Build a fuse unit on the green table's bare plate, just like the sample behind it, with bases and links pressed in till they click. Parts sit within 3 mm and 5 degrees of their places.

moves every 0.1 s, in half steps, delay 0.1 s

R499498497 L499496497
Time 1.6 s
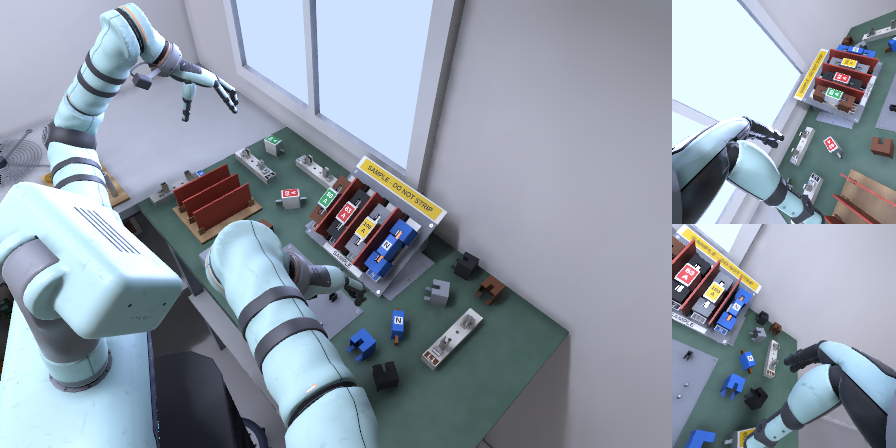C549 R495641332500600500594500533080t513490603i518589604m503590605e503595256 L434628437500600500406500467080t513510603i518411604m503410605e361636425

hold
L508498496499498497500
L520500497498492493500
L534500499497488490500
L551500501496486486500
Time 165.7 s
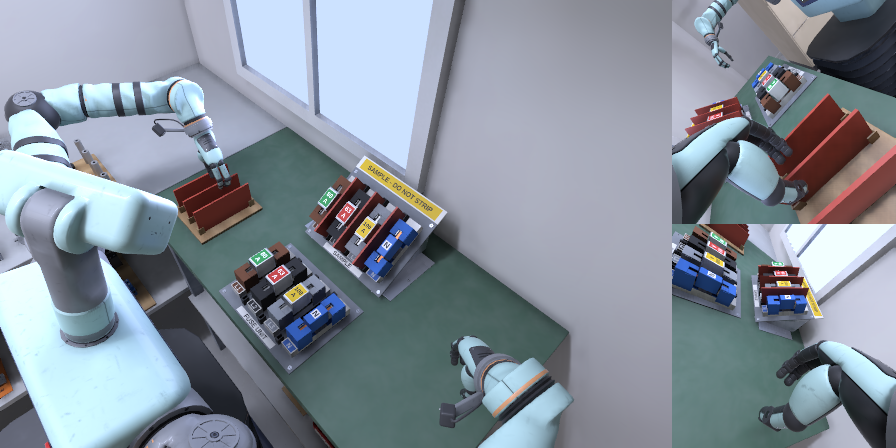C549 R547663314500600500500500600037t512514604i518564605m503565605e511620229 L426678440500600500434500575028t513482604i518440605m503440605e348624430

L498508499
Lt500497500m500502500
L501498498t500495499i500504499m500502499
Lt500499500i501500500m500499500
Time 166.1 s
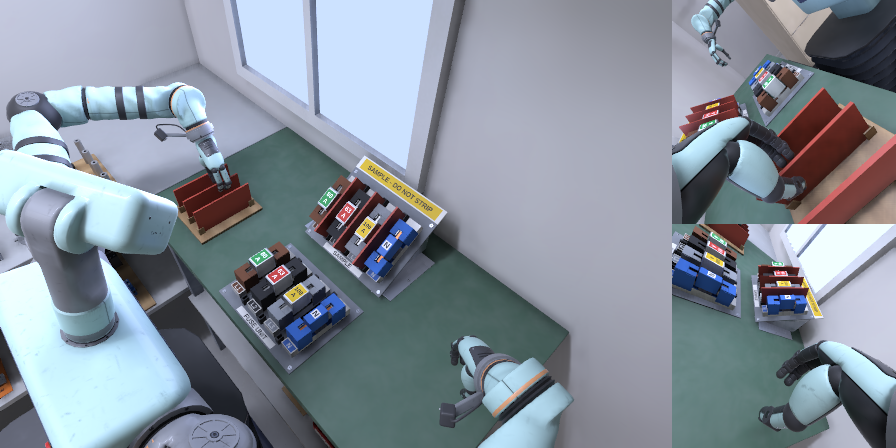C549 R547663314500600500500500600037t512514604i518564605m503565605e511620229 L427681440500600500434500575020t513478604i518445605m503445605e348624430

Lt500495499i500504499m500502499
Lt500500501i500501501m500502501
Lt500497500i500504500m500504500
Lt500498501i500504501m500504501
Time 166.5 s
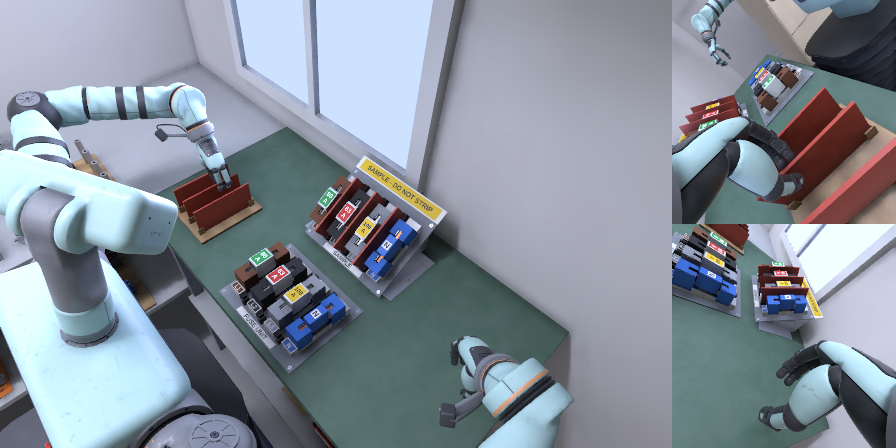C549 R547663314500600500500500600037t512514604i518564605m503565605e511620229 L427681440500600500434500575015t513475604i518448605m504447605e348624430

Lt500496500i500505500m500505500
Lt500496500i500505500m500505500
Lt500495500i500507500m500506500
Lt500496500i500506500m500505500
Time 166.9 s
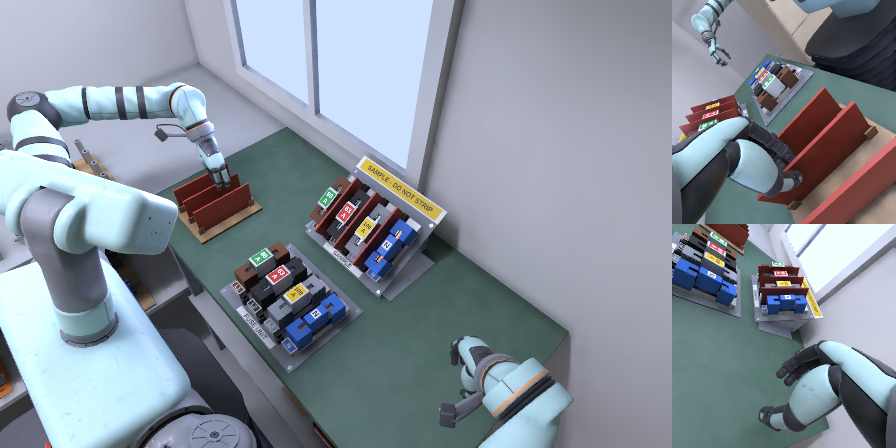C549 R547663314500600500500500600037t512514604i518564605m503565605e511620229 L427681440500600500434500575005t513471604i518453606m504453605e348624430

Lt500496500m500505500
Lt500499500m500501500
L498494499t500494498i499506498m500501499
L498490499t501488496i499509497m500503498
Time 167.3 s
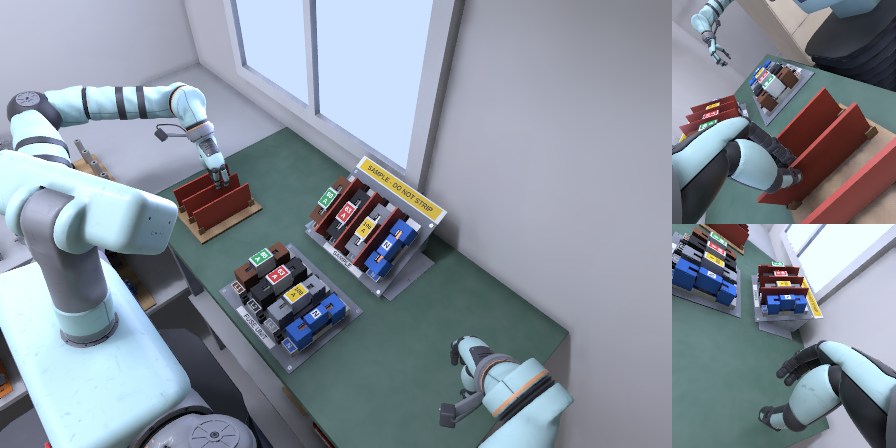C549 R547663314500600500500500600037t512514604i518564605m503565605e511620229 L427680440500600500434500575001t513470605i518456606m503455606e348624430

L498482499t501485494i499510496m500504497
L499476497t501486495
L497470497t501485495i498511496m500505498
L499464497
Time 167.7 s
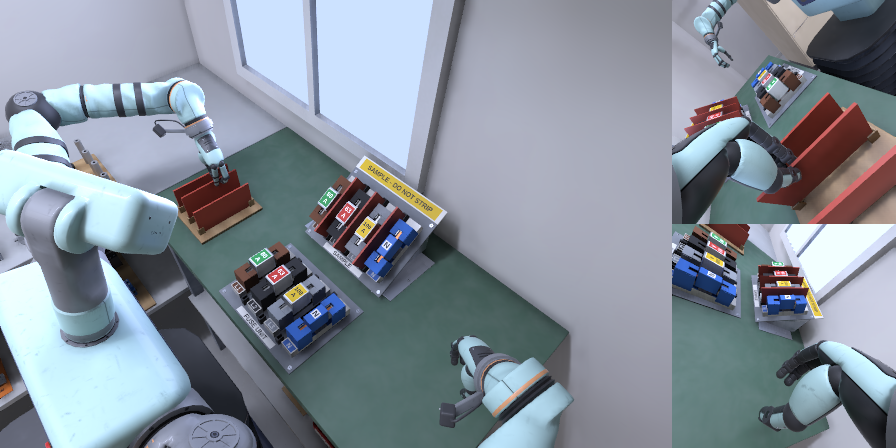C549 R547663314500600500500500600037t512514604i518564605m503565605e511620229 L426676440500600500434500575000t513468604i518457606m503456605e347623429

L502446494
L508428488503502499500e507482498
L524414468
L540412446501500498500
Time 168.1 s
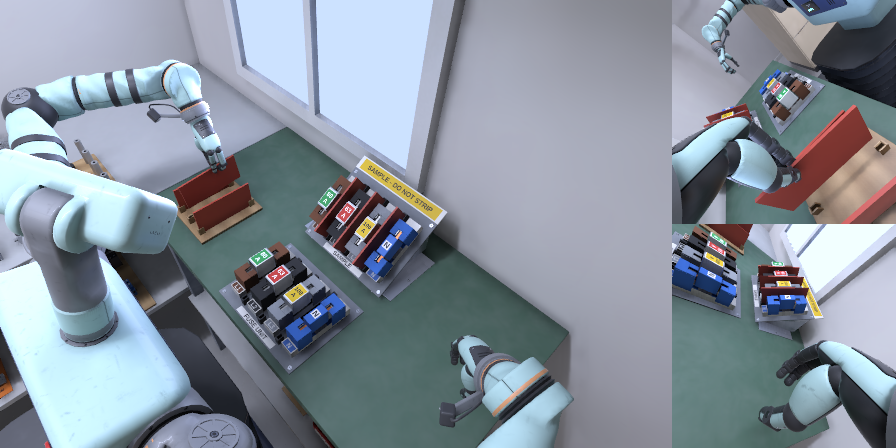C549 R547663314500600500500500600037t512514604i518564605m503565605e511619229 L429662437500600502434499575000t512469605i517457606m503457605e348620429

L553428430498498495500
L562446420492500493500
L566464415484500492500
L569480412477500492500
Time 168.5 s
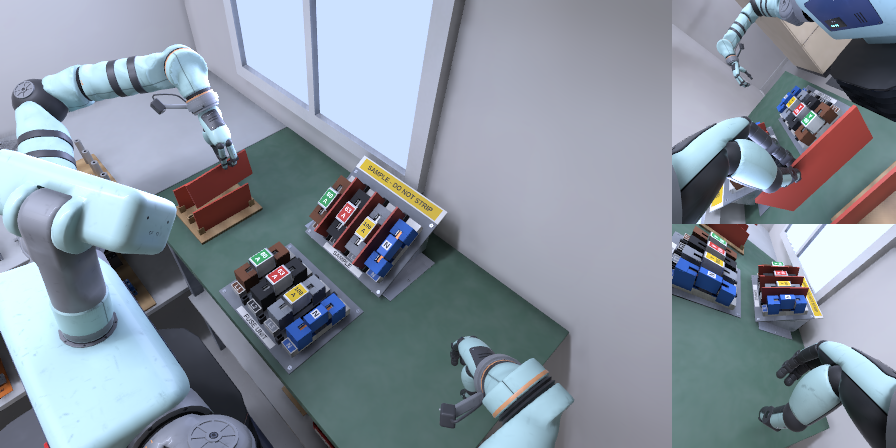C549 R547663314500600500500500600037t512514604i518564605m503565605e511619229 L443650420504600496434506575000t512469605i517457606m503457605e356617431

L570492410476500491500e554494515
L569500408476500491500
L570506406479498493500
L570512406486498493500
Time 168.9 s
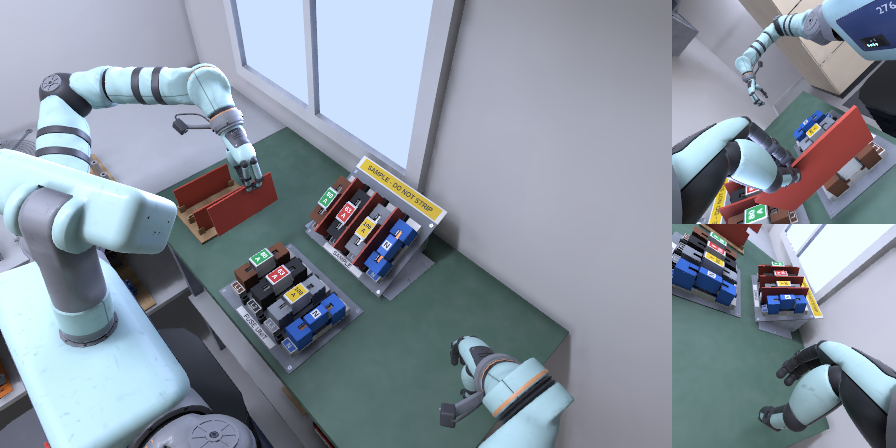C549 R547663314500600500500500600037t512515604i518564605m503565605e511619229 L459649399509598480434521572000t512469605i517457606m503457605e369617435

L567518407
L568522405499500497500
L568524405508498503500e605476484
L565528406516498503500e610456465
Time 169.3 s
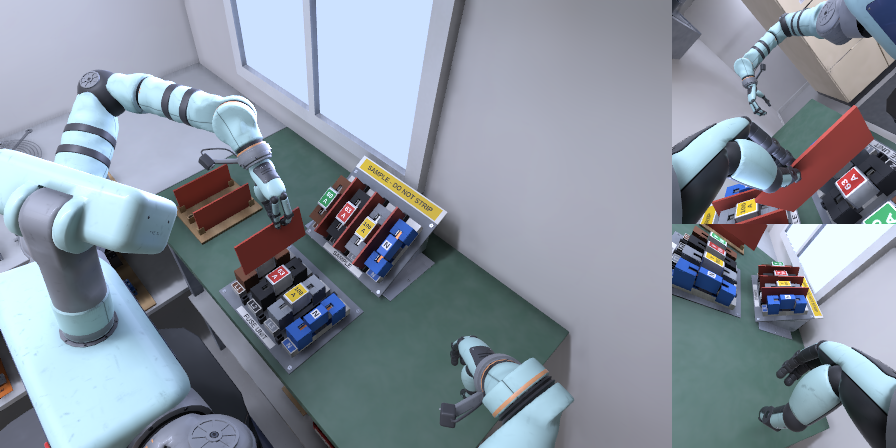C549 R547663314500600500500500600037t512514604i518564605m503565605e511619229 L475654379509598480434521572000t512469605i517457606m503457605e390614434

L558528414520500503500e605456455
L550526426522500504500
L537524445520498503500
L523522464516498503500
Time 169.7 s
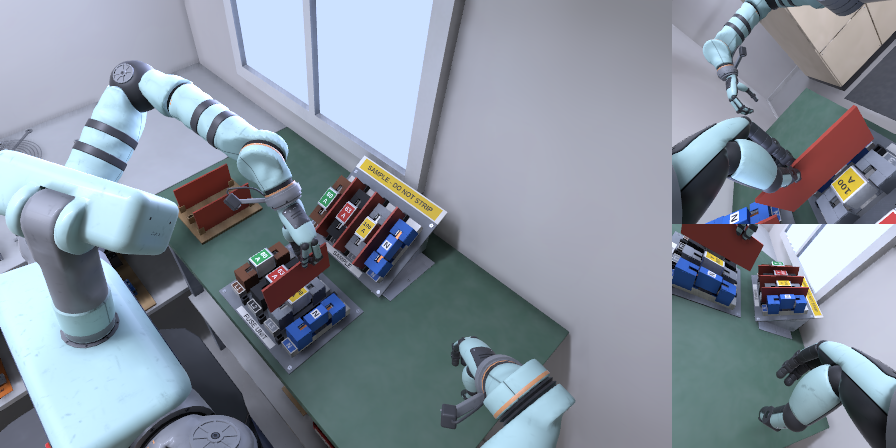C549 R548663314500600500500500600037t512514604i518564605m503565605e511619229 L486661363505600496433506574000t512469605i517457606m503457605e409604423

L510512482508500501500
hold
hold
hold
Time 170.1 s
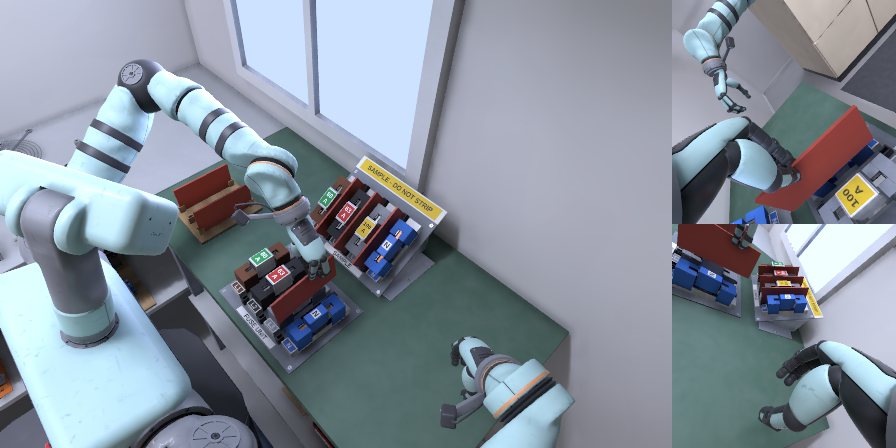C549 R547663314500600500500500600037t512514604i518564605m503565605e511619229 L488662361504600499433503574000t512469605i517457606m503457605e413603421

hold
hold
L499498497499502502500
L501502498499502504500
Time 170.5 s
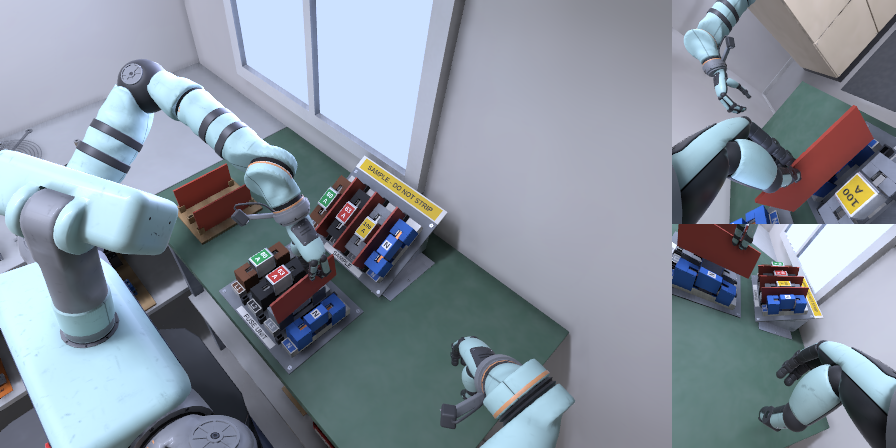C549 R547663314500600500500500600037t512514604i518564605m503565605e511619229 L488663361504600499434503575000t512469605i517457606m503457605e413603421

L501518498
L498534499t500485494i500510496m501503498
L496540501
L496538501
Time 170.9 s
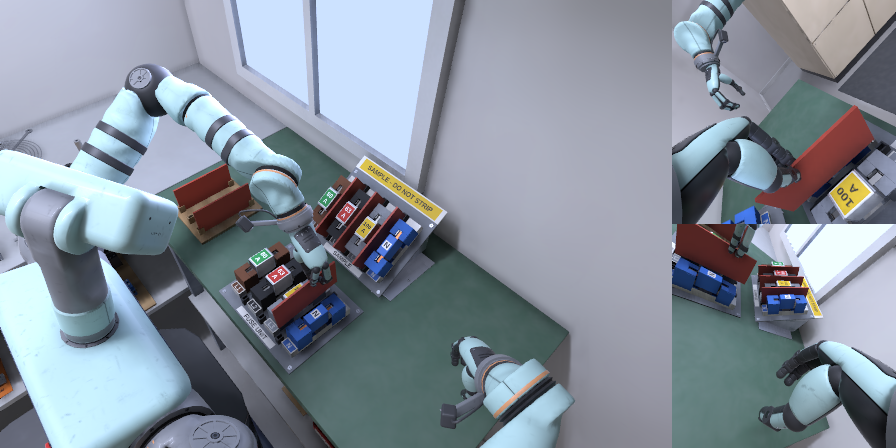C549 R547663314500600500500500600037t512514604i518564605m503565605e511619229 L488669361503600499434503575000t512468604i518457606m503456605e416606421

L496528499
L498516499
L498506499
L496500501
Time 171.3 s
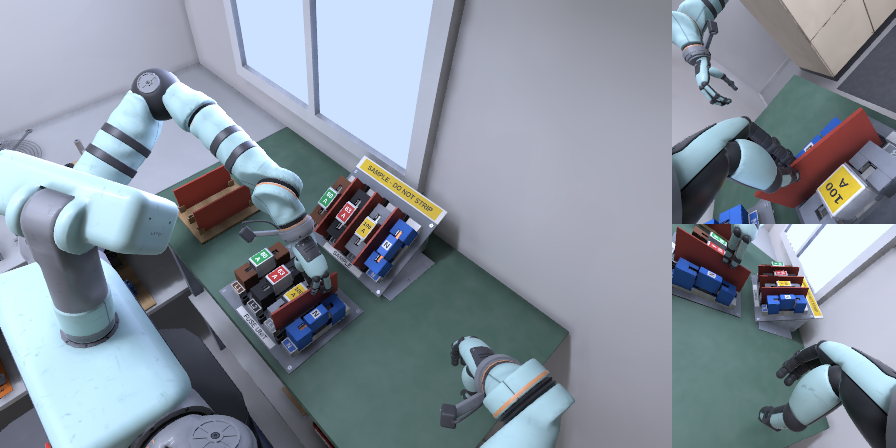C549 R547663314500600500500500600037t512514604i518564605m503565605e511619229 L488674361503600499434503575000t512468604i518457606m503455605e417607421

L496498501
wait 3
Lt502486495m500506498
L496496501
hold
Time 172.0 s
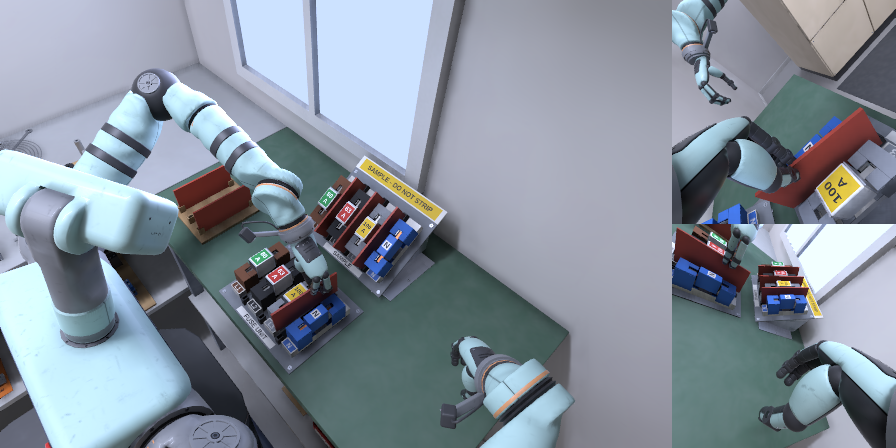C549 R547663314500600500500500600037t512514604i518564605m503565605e511619229 L488674361503600499434503575000t512468604i518457606m503455606e417607421

hold
hold
L497496501499494496500
L495496502500488489500
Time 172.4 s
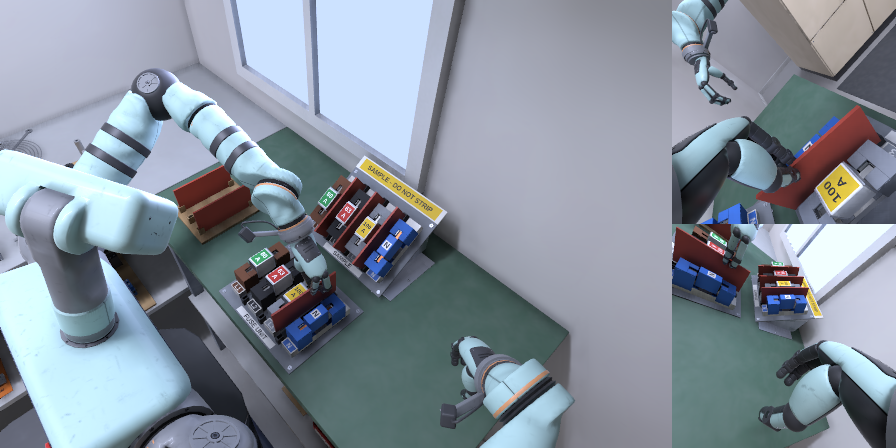C549 R547663314500600500500500600037t512514604i518564605m503565605e511619229 L488674361503600499433503575000t512468604i518457606m503456606e416606421

L494496500499490491500
hold
hold
hold
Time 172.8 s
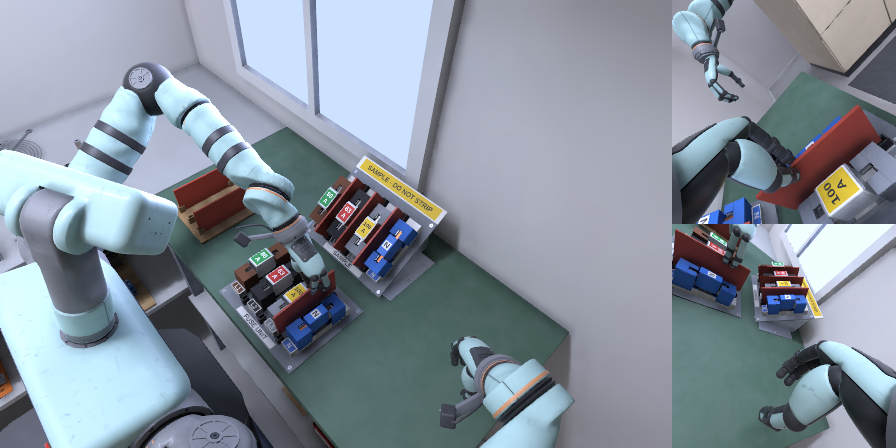C549 R547663314500600500500500600037t512514604i518564605m503565605e511619229 L488674361508600498430507571000t512468604i518457606m503456606e415604420

L498498499499500497500
L498498499499500496500
hold
L496500501
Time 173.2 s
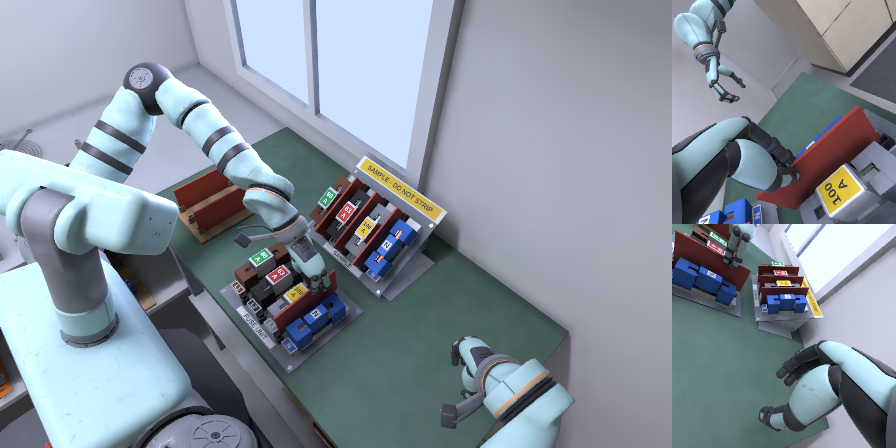C549 R547663314500600500500500600037t512514604i518564605m503565605e511619229 L488675361510600498430508571000t512468604i518457606m503456606e415604420

L496504501
L498506499
L496508499
L494508498
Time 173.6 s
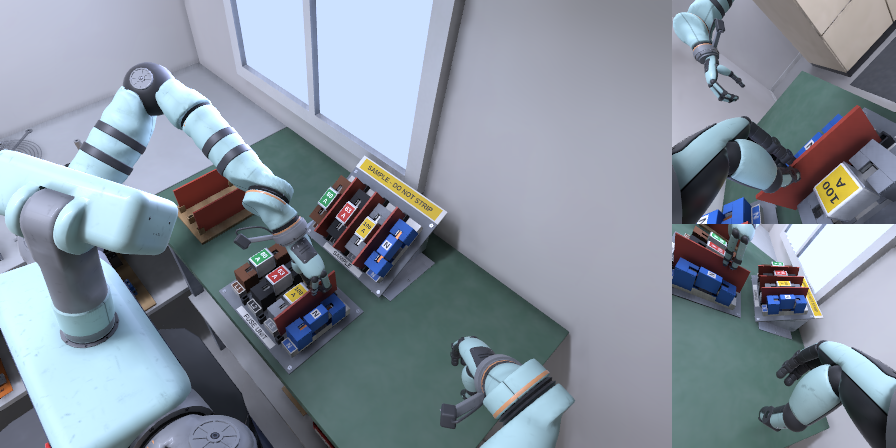C549 R547663314500600500500500600037t512514604i518564605m503565605e511619229 L488676361510600498430508571000t512468604i518457606m503456606e415604420

L491504495498500499500
L489502494497500501500e503500499
L496504499495500507500e506516508
L503506503492500510500e509536518
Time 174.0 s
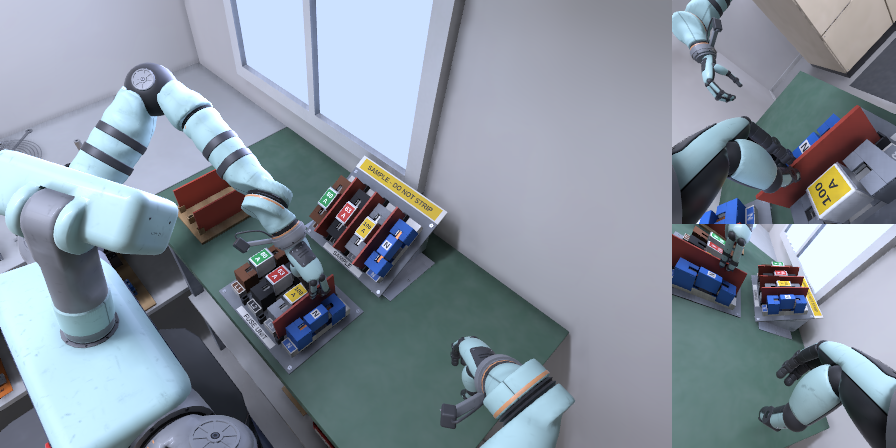C549 R547663314500600500500500600037t512514604i518564605m503565605e511619229 L487678361509600497430508571000t512468604i518457606m503456606e416605420

L502504505494500506500
hold
hold
hold
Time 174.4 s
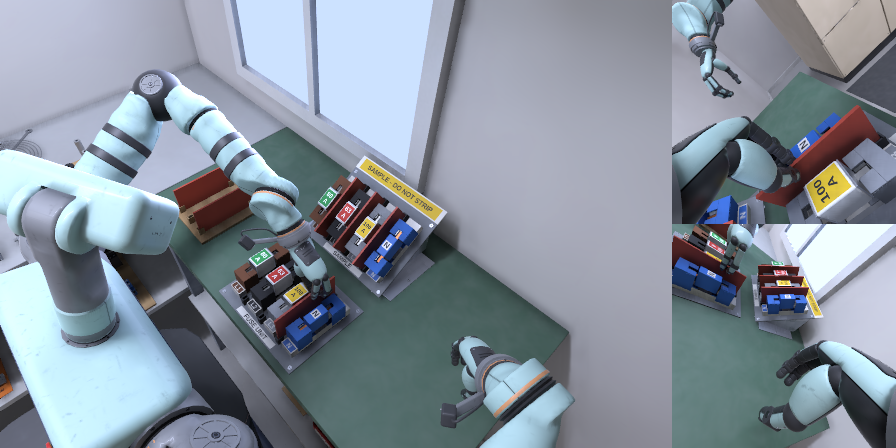C549 R548663314500600500500500600037t512514604i518564605m503565605e511619229 L488679361504600493429508570000t512468604i518457606m503456606e417608422

hold
Lt503485494m501506497
L497500501497500501500
L497506501
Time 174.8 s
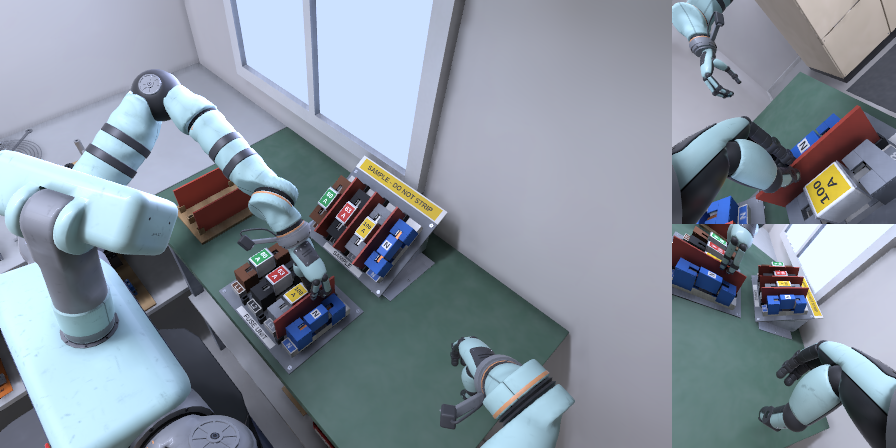C549 R547663314500600500500500600037t512514604i518564605m503565605e511620229 L488679361504600493429508570000t513468604i518457606m503456606e417609422

L497508501497500501500
L496508499
L496506499
L497504501
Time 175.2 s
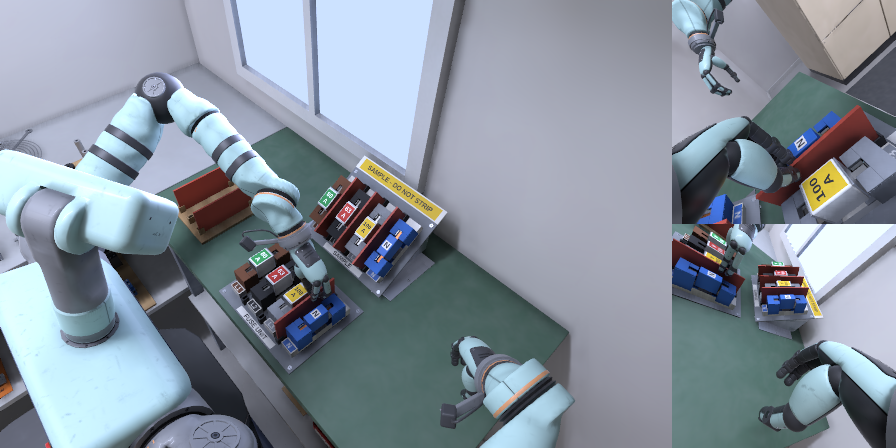C549 R547663314500600500500500600037t512514604i518564605m503565605e511619229 L488681361503600492429508570000t513468604i518457606m503456606e417610423

hold
L496498499
hold
hold
L496496501t502489496i499507497m500504498
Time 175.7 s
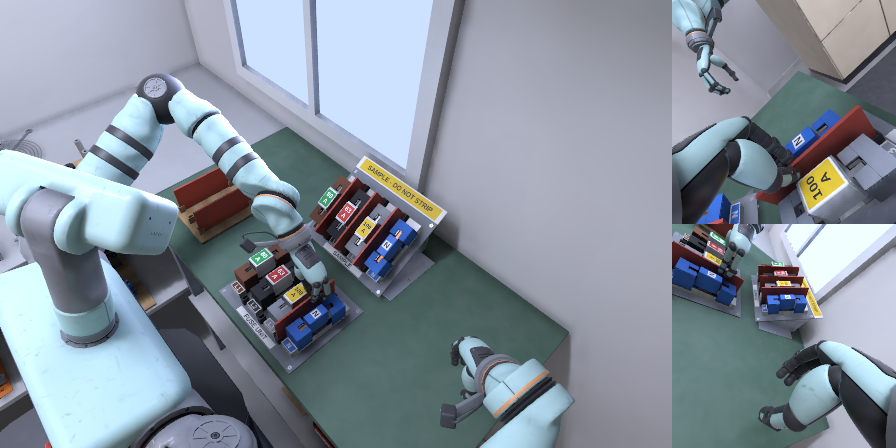C549 R547663314500600500500500600037t512514604i518564605m503565605e511619229 L488682361504600492429508570000t513468604i518457606m503456606e417610423

L495496502t500496499i500502499m500502499
L495494502t500501500i500499500m500499500
Li500499500m500499500
L496492501t500502500i500499500m500498500
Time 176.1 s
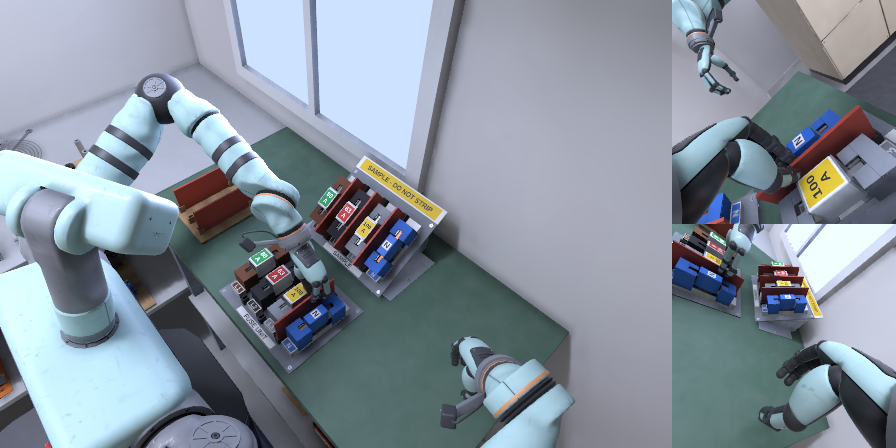C549 R547663314500600500500500600037t512514604i518564605m503565605e511619229 L488681362503600492429508570002t513469604i518455606m503454606e417610423

L496490501t500503500i500498500m500498500
L496482501t500507500i500494499m500493499
L495472502t500507500i500493499m500495499
L486460516498502499500t500503500i500495499
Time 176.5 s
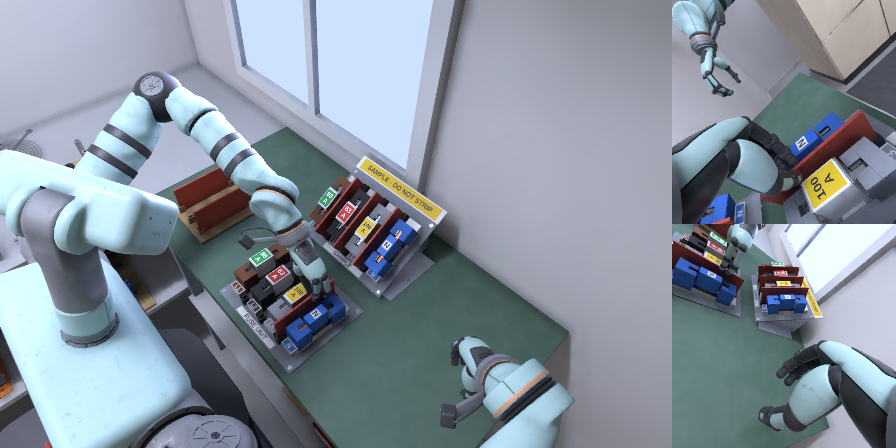C549 R547663314500600500500500600037t512514604i518564605m503565605e511619229 L487678362504600492429508570011t513474604i518450605m503449605e415609423

L473450533497502501500t500499500i500498500
L457454557497502503500
L443464575497502503500
L438474584499502502500
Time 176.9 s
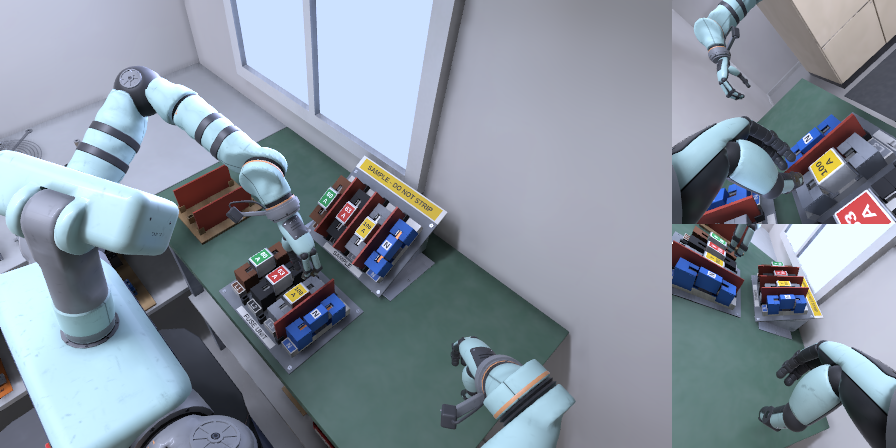C549 R547663314500600500500500600037t512514604i518564605m503565605e511620229 L479669373502599489430509571012t513473604i518448605m503448605e401611430

L436482585503502503500
L434488585508504503500
L434492585509504503500
L434494585509502503500
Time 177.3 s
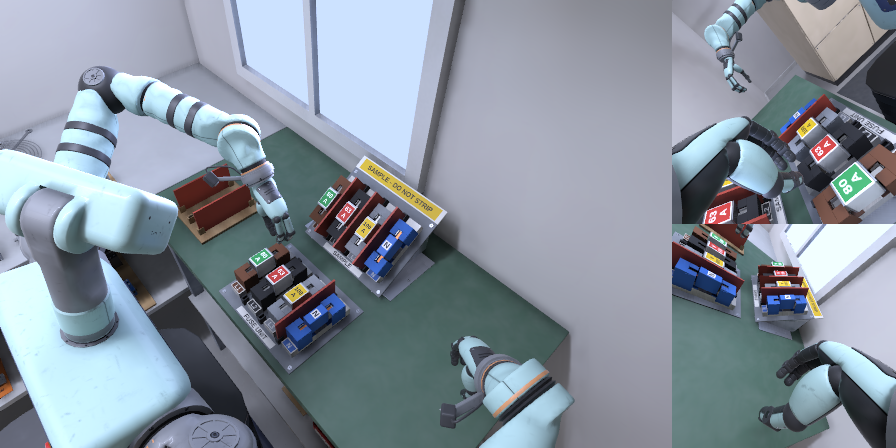C549 R547663314500600500500500600037t512514604i518564605m503565605e511619229 L465666392501600493432506573012t513473604i518448605m503448605e381614434

L432496584510502501500
L431500586508502501500
L431504586508502503500
L432506584508502503500
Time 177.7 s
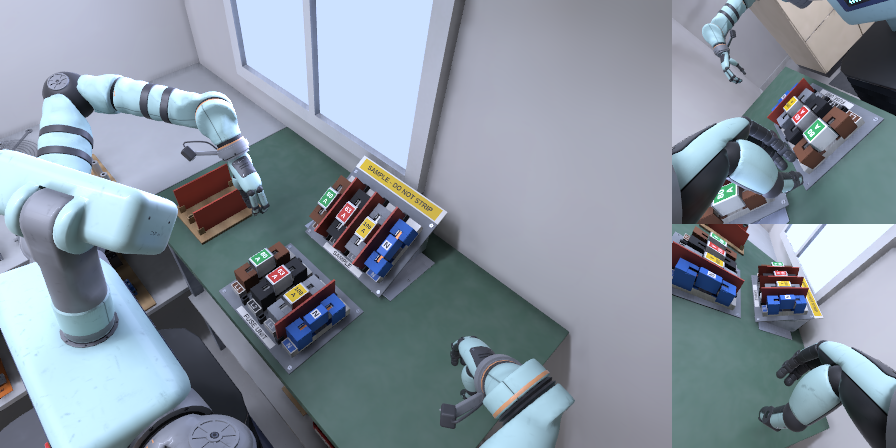C549 R547663314500600500500500600037t512514604i518564605m503565605e511620229 L450666411501600499433501574012t513473604i518448605m503448605e364617433

L434510583506502502500
L442516575502502501500
L450520563499502502500
L463524544
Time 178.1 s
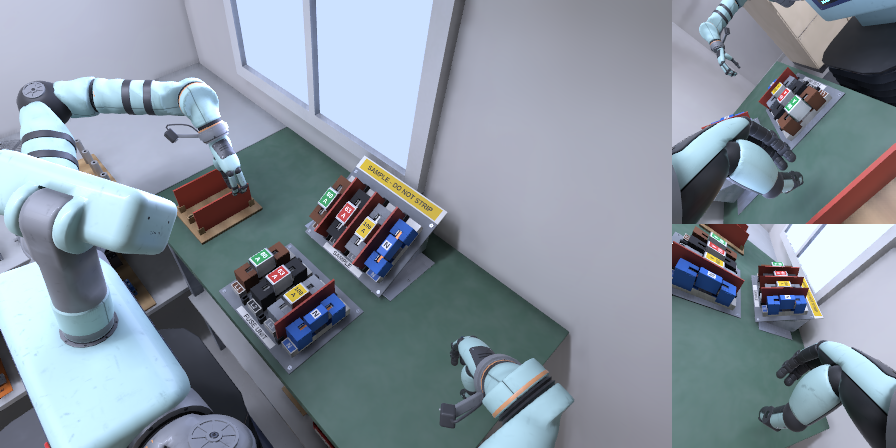C549 R547663314500600500500500600037t512514604i518564605m503565605e511620229 L437671428501600500434500575012t513473604i518448605m503448605e353620431

L476524525
L487514512
hold
hold
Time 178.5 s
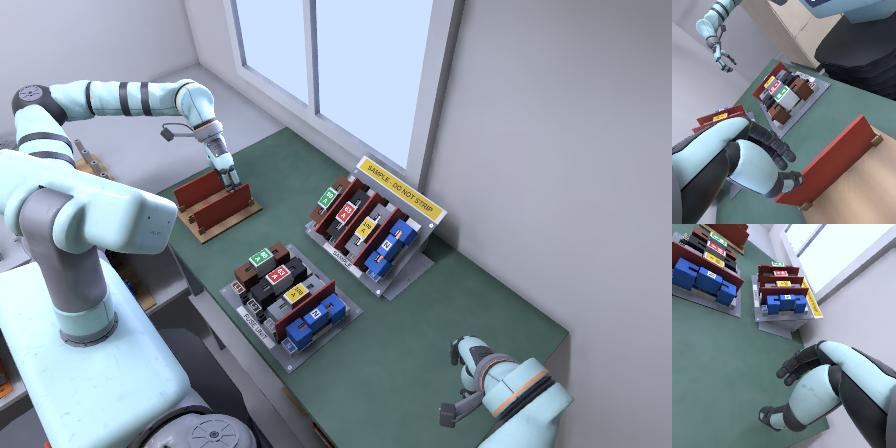C549 R547663314500600500500500600037t512514604i518564605m503565605e511620229 L435674431500600500434500575012t513473604i518448605m503448605e352621431

L499498497
hold
hold
L501498498
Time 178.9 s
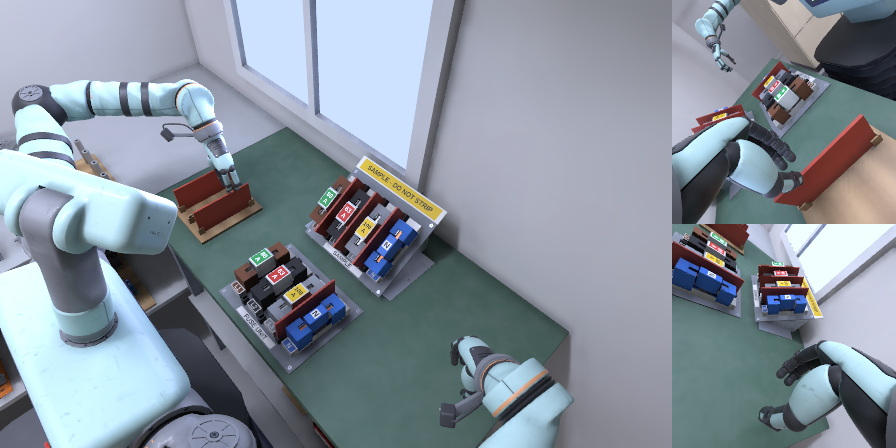C549 R547663314500600500500500600037t512514604i518564605m503565605e511620229 L435674431500600500434500575012t513473604i518448605m503448605e352621431

hold
hold
hold
hold
L498508499t500504500i500496500m500496500e506498502
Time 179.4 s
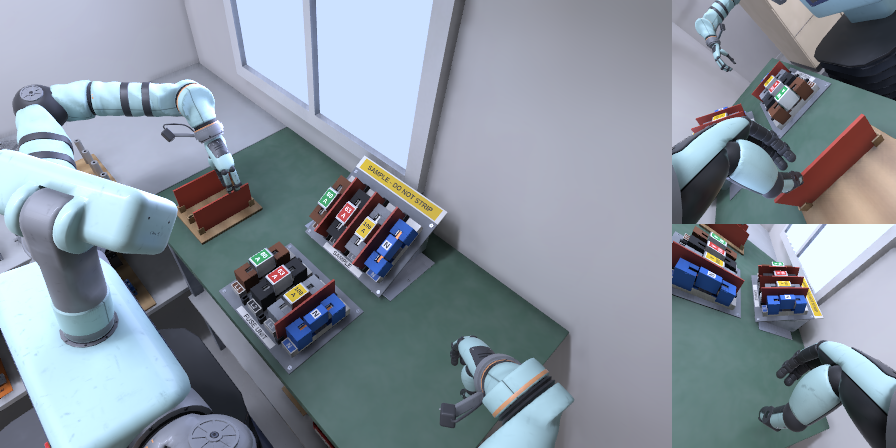C549 R547663314500600500500500600037t512514604i518564605m503565605e511620229 L435674431500600500434500575012t513473604i518448605m503448605e352621431

L496520499498502499500e508498503
L496524499
L498522499
L498516499
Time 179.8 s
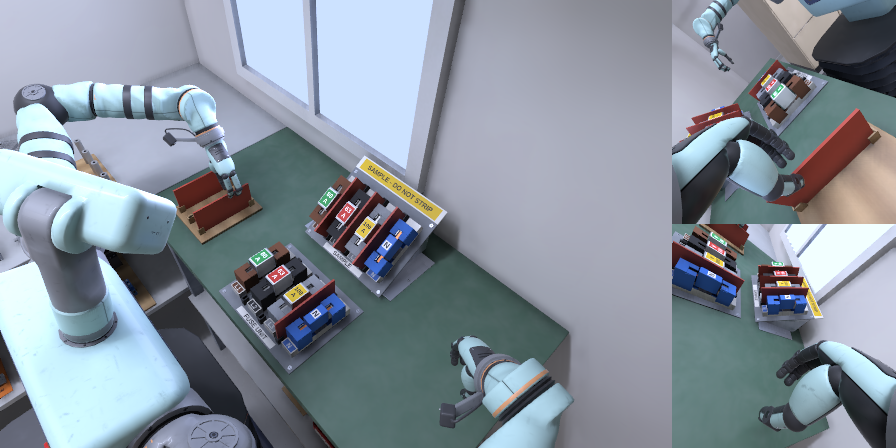C549 R547663314500600500500500600037t512514604i518564605m503565605e511619229 L435679431500600499434501575019t512477604i518445605m503444605e353621431

L498508499
hold
L497498497
hold
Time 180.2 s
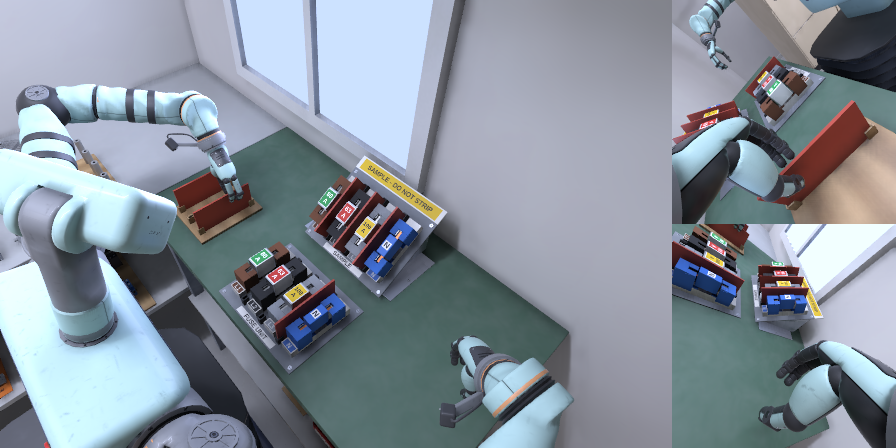C549 R547663314500600500500500600037t512514604i518564605m503565605e511619229 L435681431500600499434500575020t512477604i518444605m503444605e353622431

hold
Lt500497500i500503500m500503500
Lt500495500i500505500m500505500
hold
Lt500496500i500505500m500505500
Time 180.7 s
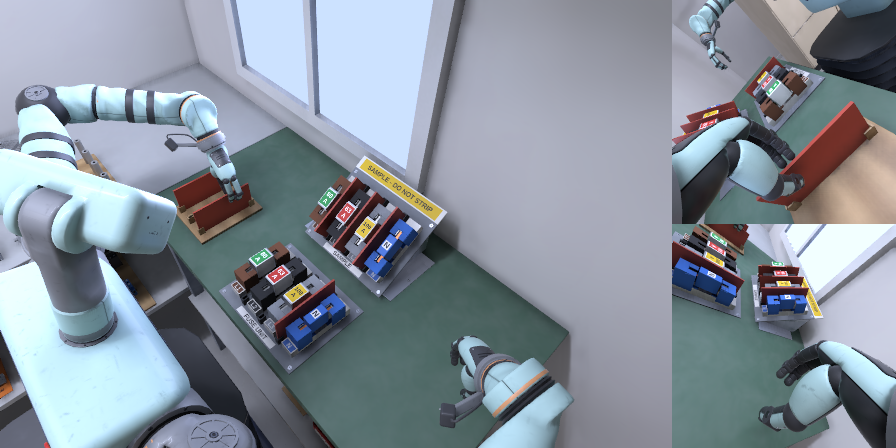C549 R547663314500600500500500600037t512514604i518564605m503565605e511619229 L435681431500600499434500575013t513474604i518448605m503447605e353622431

Lt500496500i500505500m500505500
Lt500496500i500505500m500505500
Lt500496500i500505500m500505500
Lt500496500i500506500m500505500
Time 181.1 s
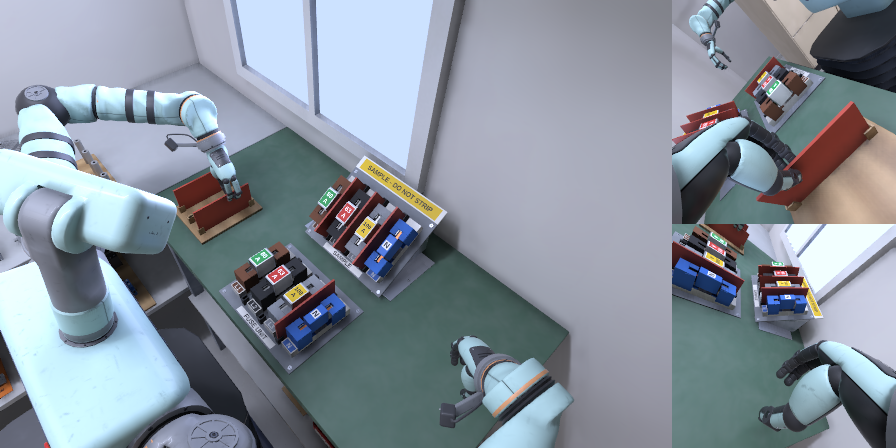C549 R547663314500600500500500600037t512514604i518564605m503565605e511619229 L435681431500600499434500575003t513469604i518453606m503453605e353622431

Lt500498500m500503500
L498494499t501495498i499503498m501501499
L498490499t501489496i499505497m501502498
L500484500t502485494i499507496m501503497
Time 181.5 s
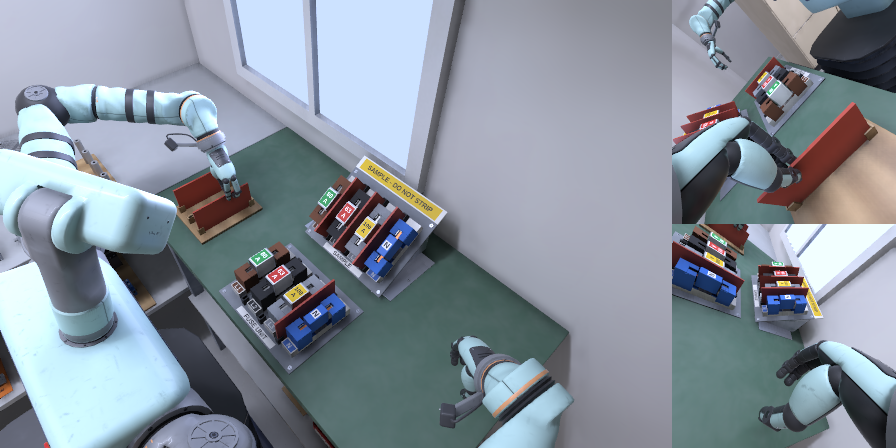C549 R547663314500600500500500600037t512514604i518564605m503565605e511619229 L435680431500600499434500575001t513469605i518456606m503455605e353622431

L498476499i499506496m500503498
L498470499t501484494i499508496m500505498
L499464497t501485495i499509496m500505499
L506450489
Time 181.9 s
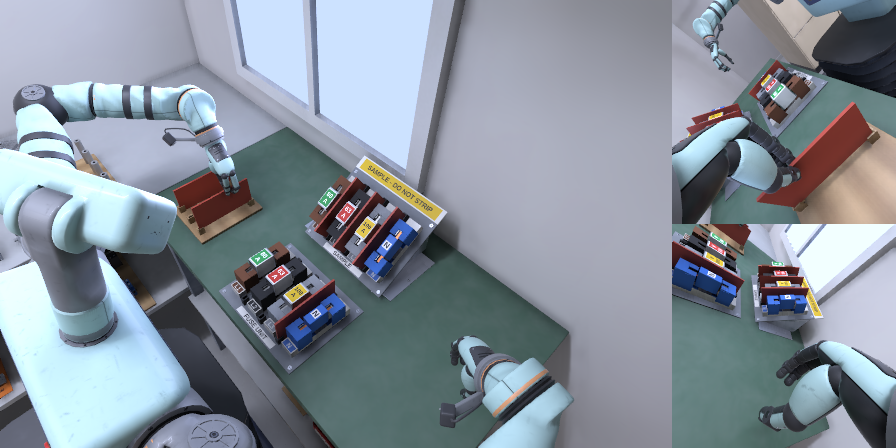C549 R547663314500600500500500600037t512514604i518564605m503565605e511619229 L435675431500600500434500575000t513467604i517456606m504456605e352621431

L514438478
L529436455499500497500
L545442433497498497500
L556454420497498497500
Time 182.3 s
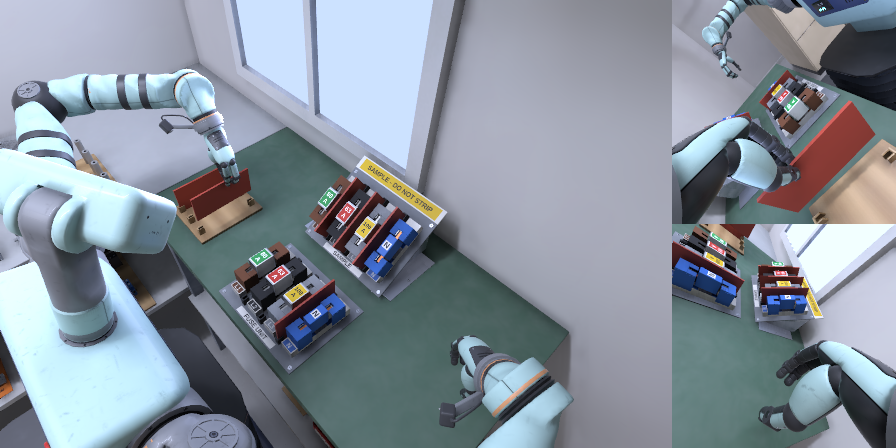C549 R547663314500600500500500600037t512514604i518564605m503565605e511619229 L440663424501600499434501575000t513467604i518455606m504456606e355618431

L560466415e554476509
L561478413e563474508
L561486411501500498500e570476506
L561492411e578476502
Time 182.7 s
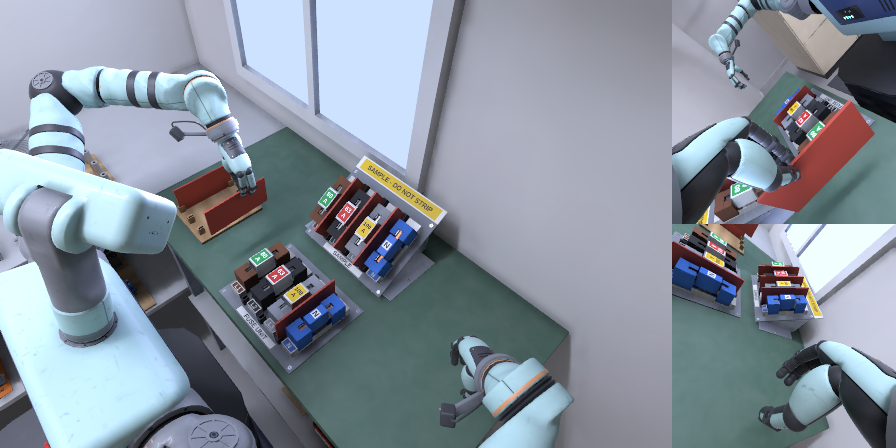C549 R547663314500600500500500600037t512514604i518564605m503565605e511619229 L453657406502600499434502575000t513467604i518455606m504456606e369612433

L561496411501500498500
L561500411
L561506413
L555512422499498496500
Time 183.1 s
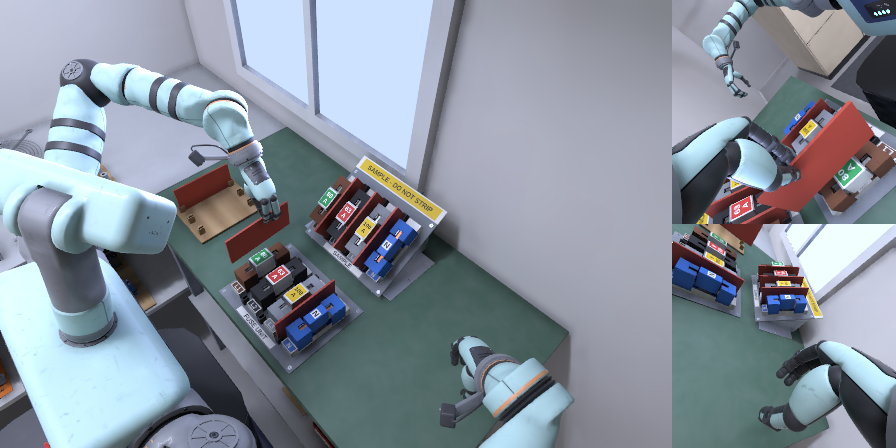C549 R547663314500600500500500600037t512514604i518564605m503565605e511619229 L467657386502600500434501575000t513467604i518455606m504456606e388607431

L547518434
L529522453498500495500
L517522470
L507514487
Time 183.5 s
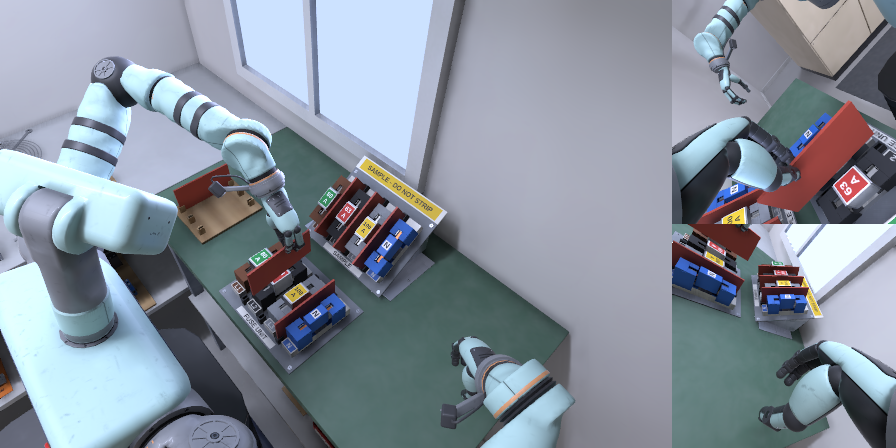C549 R548663314500600500500500600037t512514604i518564605m503565605e511619229 L477661373504600499433503574000t513467604i518455606m504456606e399606428

hold
L498498499
hold
hold
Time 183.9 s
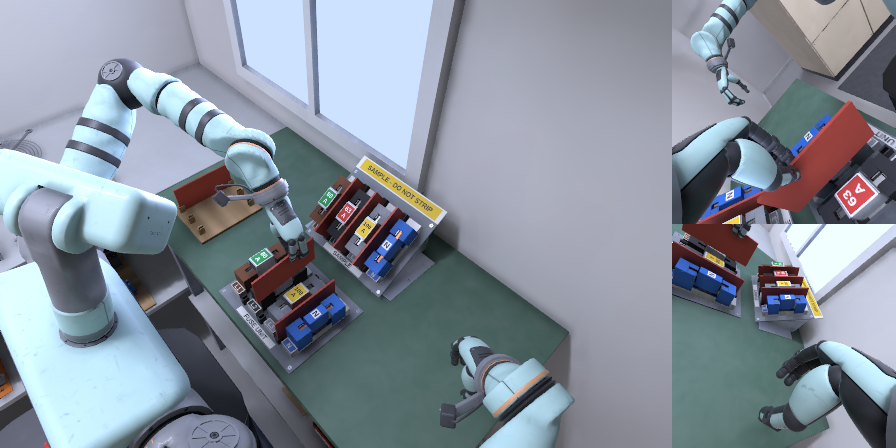C549 R547663314500600500500500600037t512514604i518564605m503565605e511619229 L478662372505600499433504574000t513467604i518455606m504456606e400606428

L496498501500504494500
L496500501500508487500
L496518501
L496536501499502496500
